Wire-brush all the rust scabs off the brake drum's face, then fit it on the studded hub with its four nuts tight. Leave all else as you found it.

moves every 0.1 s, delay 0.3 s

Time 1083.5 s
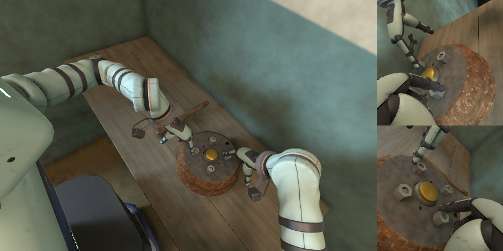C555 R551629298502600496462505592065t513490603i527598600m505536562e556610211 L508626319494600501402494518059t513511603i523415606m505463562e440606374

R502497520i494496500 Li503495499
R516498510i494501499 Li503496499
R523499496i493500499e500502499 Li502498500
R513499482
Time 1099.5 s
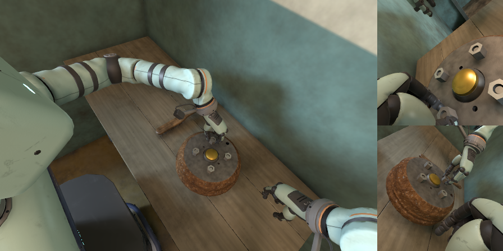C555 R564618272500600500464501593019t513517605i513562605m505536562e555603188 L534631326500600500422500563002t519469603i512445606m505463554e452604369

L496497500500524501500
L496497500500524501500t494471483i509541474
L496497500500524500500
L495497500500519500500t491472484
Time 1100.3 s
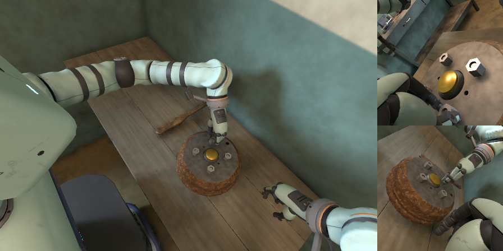C555 R564618273500600500464500593019t513517605i513562605m505536562e555602188 L535631326500600499469501595001t524467602i512445606m505462553e460602364

L494497498501498500500t496484493i504523492
L495497495501491500500t499501500i500501500
L495498494500489501500t499501500i500499500
L496498496t499501500i500498500
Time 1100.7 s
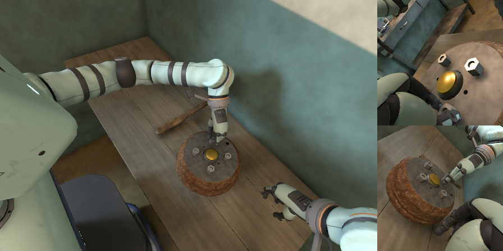C555 R564618273500600500464501593019t513517605i513562605m505536562e555602188 L535631326500600500465500594001t525467602i512444606m505462553e460602364

L499499499500499500500t500502500i500497500
L501500500t500503500i500497500
Lt496511501i500493499m500501504
Lt491514502i500496500m500500505
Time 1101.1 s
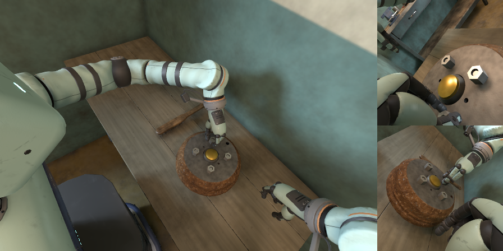C555 R563617272500600500464501593019t513517605i513562605m505536562e554603188 L534630324500600500458500591004t524469602i512442606m505462553e458603365

Lt490512502i500498500m500500505
Lt493506501i500501500m500500505
Lt497501500m500501504
L498498501t498500500m500501503
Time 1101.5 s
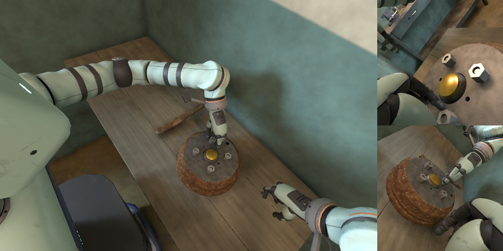C555 R563618273500600500464501593019t513517605i513562605m505536562e555603188 L534631324500600500459500591019t517482604i512437606m505463557e459603365

Lm500500502
hold
hold
R491498506500493500500 L498493500
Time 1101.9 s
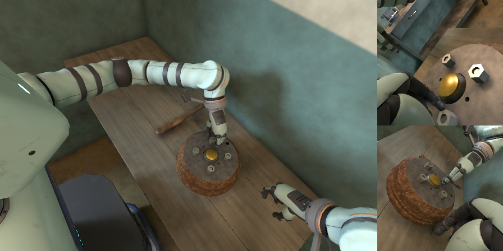C555 R563618273500600500464501593019t513517605i513562605m505536562e555603188 L534631325500600500459500591020t513483604i512438605m505463562e458603365

R483498513500485500500 L498487500
R474499520500478500500e507506532 L497482502
R467499526500472500500e507507542 L494480503
R463499529500467500500e506503549 L487480507
R461499530500464500500e503500553 L481479512500500500500
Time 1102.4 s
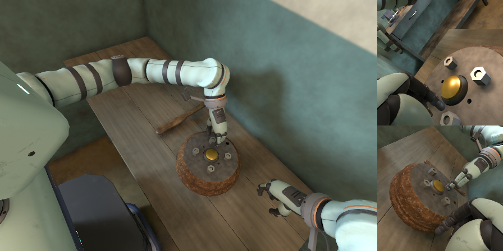C555 R559618276500600500450501587019t513517605i513562605m505536562e557604196 L534627325500600500458500591020t513483604i512438605m505463562e459600366

R461503530500464500500e499501554 L475485516
R463509528500465500500e495502553 L471491518
R470513523500470500500e492504544 L471495518
R478514516500476501500 L473497516
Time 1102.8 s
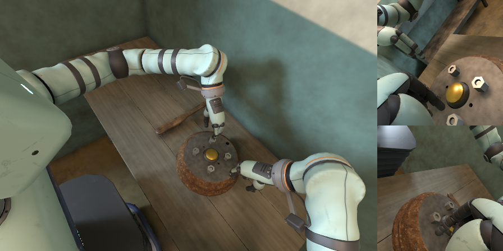C555 R541619291501600499411501545019t513517605i513562605m505536562e558604218 L527619330500600500458500591020t513483604i512438605m505463562e453596371

R487514509501486500500 L477499513
R493514504501496500500 L482498511
R497514500 L487498507
R499512499 L491499504
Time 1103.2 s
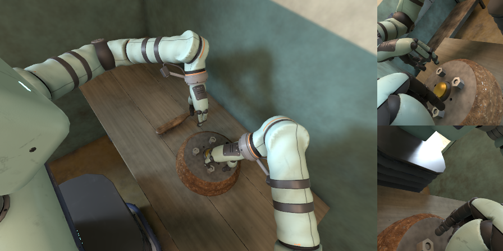C555 R532625299500600499401500511019t513517605i513562605m505536562e556606232 L516618337500600500458500591020t513483604i512438605m505463562e441596377

R500507499 L495499502
hold
hold
hold
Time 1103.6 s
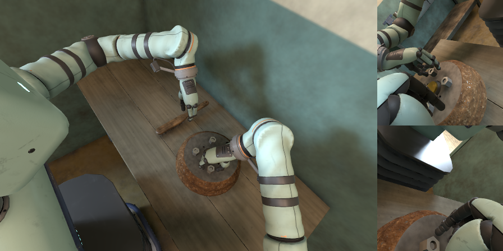C555 R531631300500600500400500510019t513517605i513562605m505536562e554610232 L511618340500600500458500591020t513483604i512438605m505463562e437595378

hold
hold
R500498499 L500499498
L501499498
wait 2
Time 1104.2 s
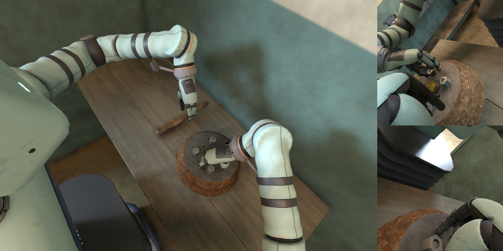C555 R531631300500600500401500510019t513517605i513562605m505536562e554610232 L512618340500600500459500591020t513483604i512438605m505463562e437595378

L499498499
Rt500503500i500497500
Rt500506500i500495500
Ri500495500
Rt500505500i500495500
Rt500505500i500495500
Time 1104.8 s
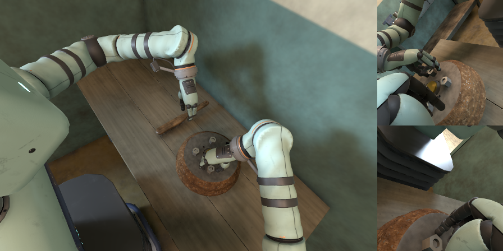C555 R531631300500600500401500510014t513521605i513559605m505536562e554610232 L512618340500600500459500591020t513483604i512438605m505463562e437595378

Rt500504500i500494500
Rt499500500i500494500
Rt500502499i500498499
Rt502517494i503484494m500500499
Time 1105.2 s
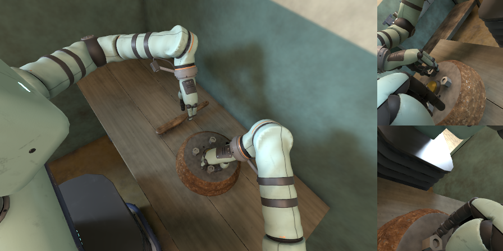C555 R531631300500600500401500510008t513525605i513554606m505536562e554610232 L512618340500600500458500591020t513483604i512438605m505463562e437595378

Rt504532485i506471485m500500497
R499498499500501500500t505540477i508464477
R499498498500504500500m500500497
R499498499500508500500m500500497
R498498499500514499500t506538478
R498498499500519499500m500500497
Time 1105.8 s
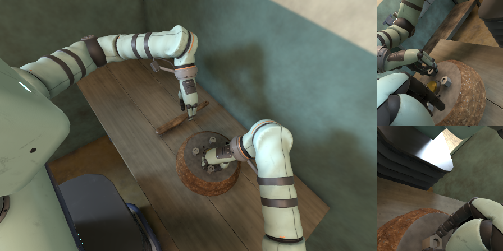C555 R531631300500600500401500512005t513527604i513551605m505537559e554610231 L512618340500600500458500591020t513483604i512438605m505463562e437595378

R499498500500521500500e497512489
R499498500501522500500
R499498501501522500500t511538477m500500498
R500498501500522500500
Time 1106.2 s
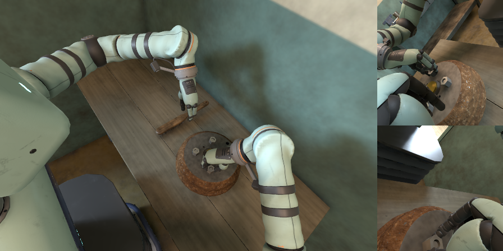C555 R531631300501600499406501534004t509527604i514551605m505537556e554614227 L512618340500600500459500591020t513483604i512438605m505463562e437595378

R500498501500522500500
R500498502500523500500t515539477m500501499
R500498501500523500500e498507491
R501497501501522499500
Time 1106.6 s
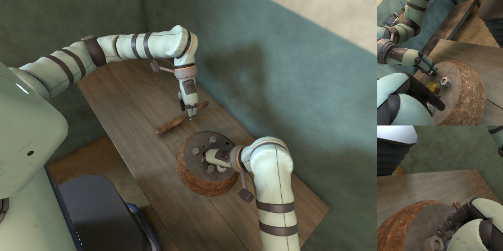C555 R531631300500600499422500563004t506527603i515550605m505537554e553617221 L512618340500600500458500591020t513483604i512438605m505463562e437595378

R502497501500522499500t519538477i506468479m500500499
R502497501500523499500
R502497501500523499500t521538477e499502495
R503497500501521500500t522539476
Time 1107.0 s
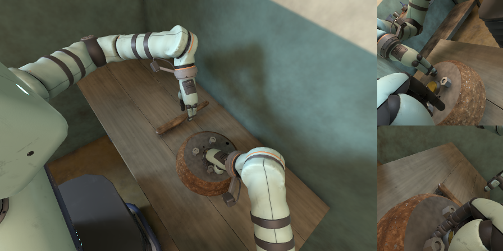C555 R530631300500600500447500585003t503528603i515549604m505538553e552619216 L512618340500600500458500591020t513483604i512438605m505463562e437595378

R503497500501514500500
R503497500500506499500t525539476
hold
hold
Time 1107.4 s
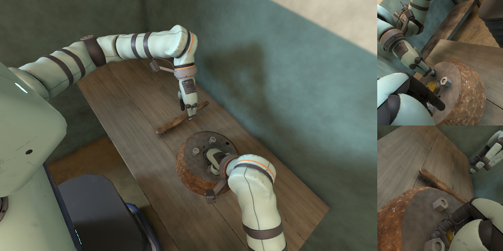C555 R530631300499600500475500597001t500529602i516548604m505537552e552620214 L512618340500600500458500591020t513483604i512438605m505463562e437595378

R503497499500493499500t516522492i501482491
R503497498500487499500t499500500i500499500
R502497499500491499500t500499500i500501500
R502497499t499498500i499501500
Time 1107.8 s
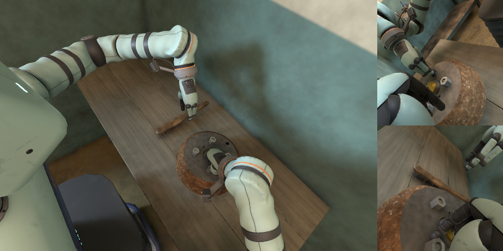C555 R530631300499600500472500596002t501528602i516548604m505537552e552620214 L512618340500600500458500591020t513483604i512438605m505463562e437595378

R502498499499499499500i499501499
Rt500497499
R501499499500500499500t505491501i499508500m500499504
Rt508491502i498511500m500500505
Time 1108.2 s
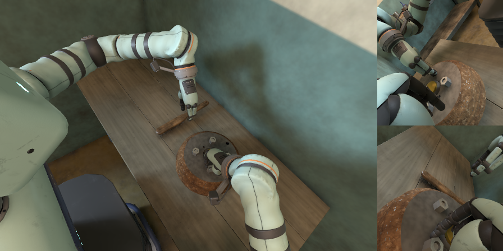C555 R531631300499600500465500594006t500527602i516552605m505537552e552619215 L512618340500600500459500591020t513483604i512438605m505463562e437595378

Rt509493502i497511500m500500505
R499497499t507497501i498504500m500500505
R499489499t505499500i499498500m500500505
R500480500500498500500t503500500m500500504
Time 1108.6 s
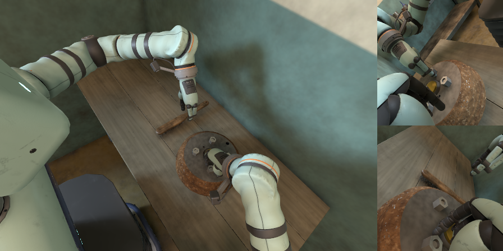C555 R531631300500600500465500594019t507518604i514563605m505537557e552619215 L512618340500600500459500591020t513483604i512438605m505463562e437595378

R503474503500490500500m500500502
R507474506500480500500e506483519
R513477510500471500500e504484527
R518483515500465500500e502482534
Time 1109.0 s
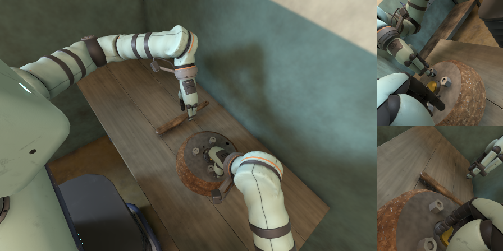C555 R532625300500600500462500592019t512517604i513562605m505537562e555613217 L512618340500600500458500591020t513483604i512438605m505463562e437595378

R521496517500463500500e498485537
R520507515500464500500e494489537
R514514511500469500500
R508517507500475499500t501500500
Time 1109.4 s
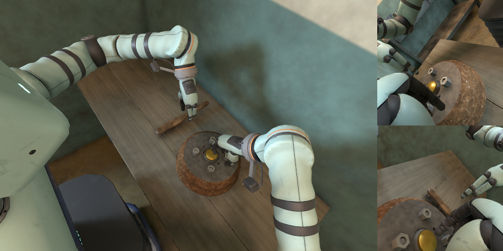C555 R539617305500600500425500566019t512517604i513561605m505537562e556606230 L512618340500600500458500591020t513483604i512438605m505463562e437595378

R505517503500485499500
R503515501
R501515499
R500512499
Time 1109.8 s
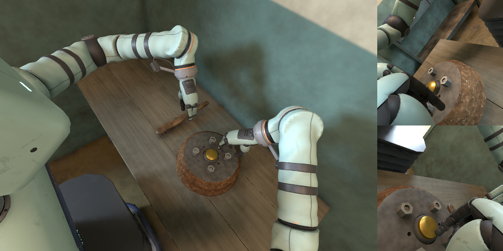C555 R545625310499600499404500526019t513517604i513561605m505537562e554604240 L512618340500600500459500591020t513483604i512438605m505463562e437595378

R499506499
R499501499
R499499499
hold
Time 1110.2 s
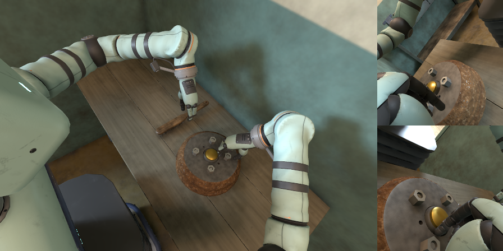C555 R545630310500600499403500526019t513517604i513561605m505537562e553608240 L512618340500600500458500591020t513483604i512438605m505463562e437595378

Rt500502500i500498500
Rt500504500i500496500
hold
Rt500504500i500496500
Rt500503500i500496500
Rt500503500
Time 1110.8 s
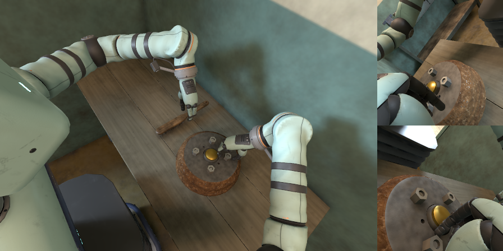C555 R545631310500600499404500526014t513521604i513558605m505537562e553608240 L512618340500600500458500591020t513483604i512438605m505463562e437595378

Rt500503500i500496500
Rt500503500i500496500
Rt500504500i500496500
Rt500506498i501494498
Rt502521492i504479491m500500498
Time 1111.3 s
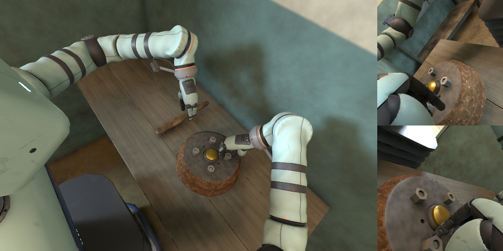C555 R545631310500600499404500526008t513524604i513553605m505537562e553608240 L512618340500600500458500591020t513483604i512438605m505463562e437595378

Rt504534482i506468481m500500497
R499498499500501500500t505537479i505465477
R499498499501504500500m500500497
R499498500501509499500
R499498501500515499500m500500497
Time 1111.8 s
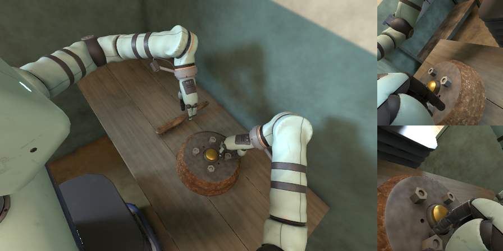C555 R545631310500600499404500527005t513527604i516551605m505537560e553608240 L512618340500600500459500591020t513483604i512438605m505463562e437595378

R499498501500519500500t508536479i507466478
R500498501500522500500
R500498501500523500500i507467479m500500498e498512489
R500498501501522500500
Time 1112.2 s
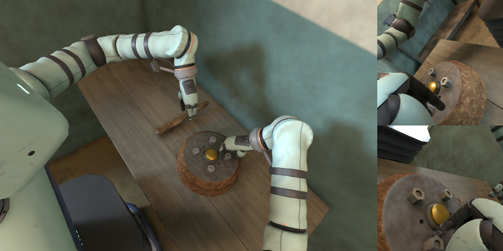C555 R545631310500600499411501546005t510526604i514550604m505537556e553611236 L512618340500600500458500591020t513483604i512438605m505463562e437595378

R500498502501522500500
R501498502500523500500t514537479m500501498
R502498502500523500500
R502498502501523499500t518537479i506469480
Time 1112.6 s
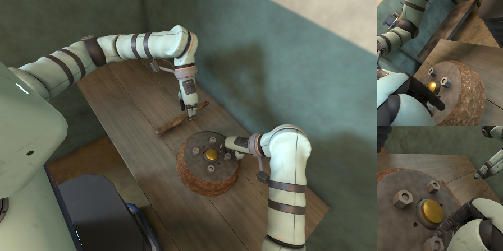C555 R545631310500600500428500569004t506526603i514549604m505537555e552615230 L512618340500600500458500591020t513483604i512438605m505463562e437595378

R503498501501523499500
R503498501500523500500e498505493
R503498501500522500500t520537478
R503498500500514499500t522537477
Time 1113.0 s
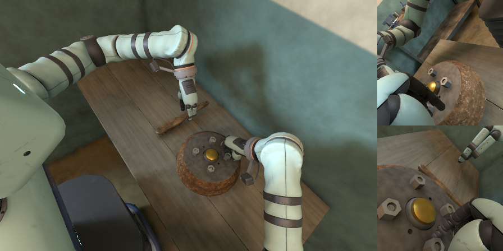C555 R544631311500600500458500591004t503527603i516548604m505538553e552617225 L511618340500600500458500591020t513483604i512438605m505463562e437595378

hold
R504498500t525537477
hold
R504498500500501498500t519532485i502475485
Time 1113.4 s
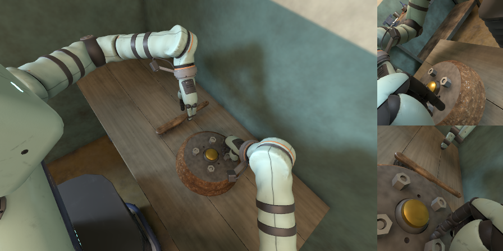C555 R544631311499600500476500597003t501527602i516547604m505538553e552618223 L512618340500600500458500591020t513483604i512438605m505463562e437595378

R503498499500494498500t508511498i500491497
R503498498500488499500t500499500i500501500
R503498499500492499500t500498500i500501500
R502498499500497499500t500498500i500501500
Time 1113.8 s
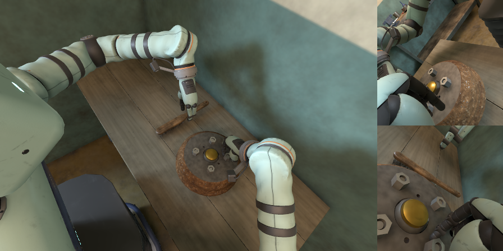C555 R544631311499600500469500595004t501527602i516548604m505538553e552618223 L512618340500600500458500591020t513483604i512438605m505463562e437595378

Rt500498500i500501500
Rt501493500i499505500m500500501
Rt506492501i499511500m500499505
Rt508494502i496512500m500498506
